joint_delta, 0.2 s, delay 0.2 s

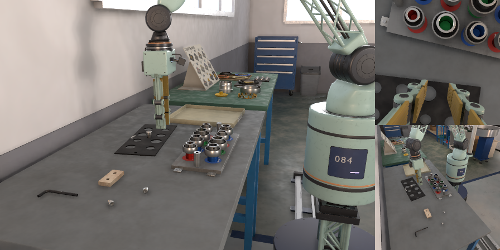R joints 63 34 109 2 38 19, 356 -635 891, 1 2 -100, 99 12 1, 43. Torso joints 37. Base. Camera 1432 -188 1218, -91 -30 -29, -31 95 -1

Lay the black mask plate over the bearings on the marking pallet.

R546540448486505458500 B500500500
